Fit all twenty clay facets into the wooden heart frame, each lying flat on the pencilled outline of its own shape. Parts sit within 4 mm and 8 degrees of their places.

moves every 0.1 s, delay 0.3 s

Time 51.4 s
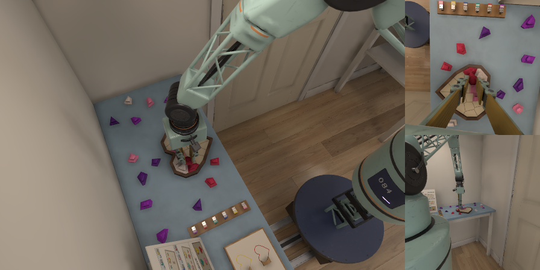C560 R487729362500600500413500451024e554547354

R501508502500491500500
R500510501
R500508500
R500504500
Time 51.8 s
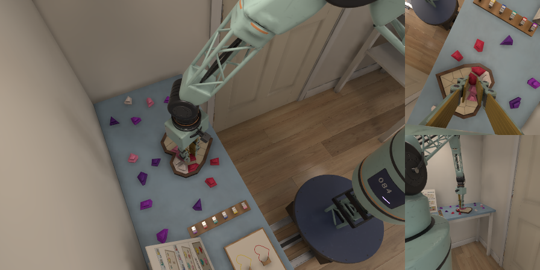C560 R488731364500600500432500427024e553548356

hold
hold
R500500499500499500500
hold
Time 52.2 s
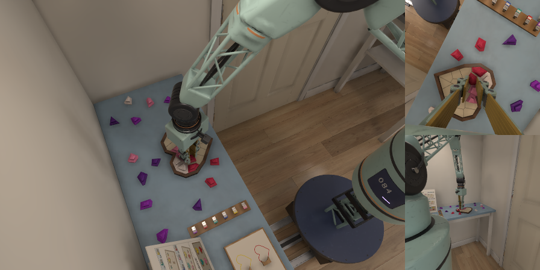C560 R488733364500600500432500427024e552550356

R500500500
R500501500
R500505500
R500508500
R499508498
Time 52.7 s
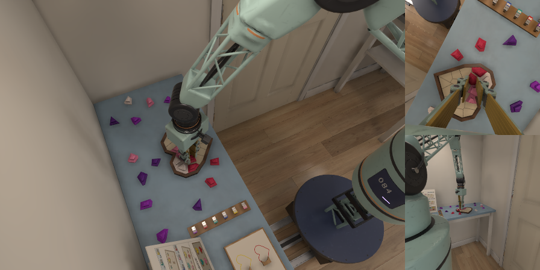C560 R488733364500600500432500426024e552550356

R498505497
hold
hold
R499501500500500500510
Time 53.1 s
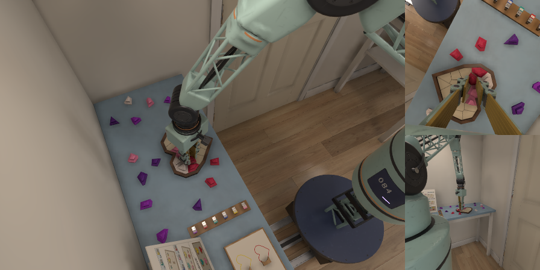C560 R488736363500600500432500426024e551552356

R499501500500500500505
hold
hold
hold
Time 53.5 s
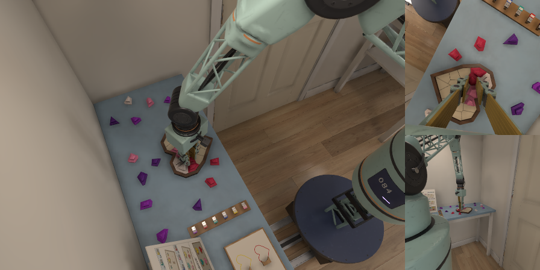C560 R487736363500600500432500426024e551552356

R500492500
R500482500
R501480507500501500500
R500488517500502500507
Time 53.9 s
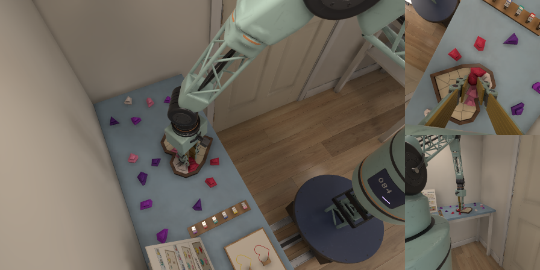C560 R487735363500600500432500426029e551551356

R499492532500504500500
R499491544500507499500
R499492552499508500500
R499496553500507500500
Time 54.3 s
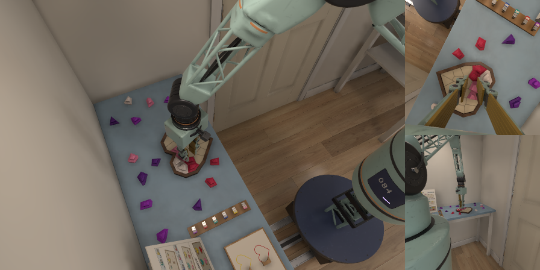C560 R487729369500600500431500428034e554547360

R499500552501507500500
R498503551501508500500
R499505543501507500500
R499505530501504500500
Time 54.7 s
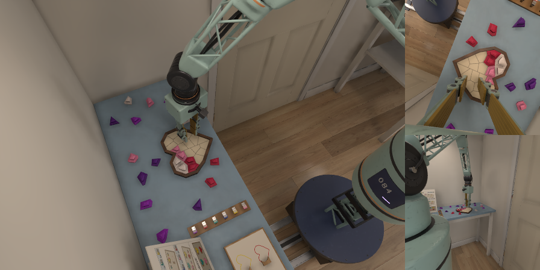C560 R486726391500600499423499436036e557549375

R499507515502502500500
R500509505
R500509500
R500506500
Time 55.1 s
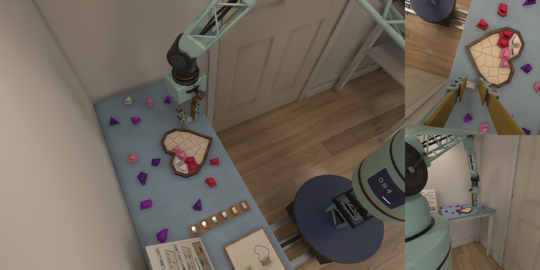C560 R486728407500600498418499443036e556553384

R500503500
hold
hold
R496507507
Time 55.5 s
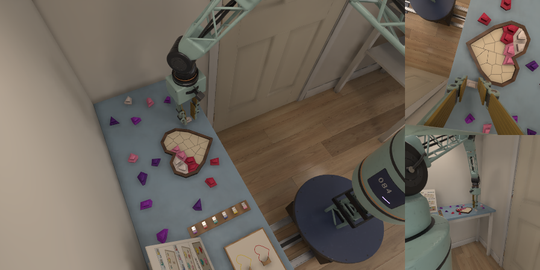C560 R486731408500600500418500443036e555555384

R491513513
R493516510
R498512503
R500508500
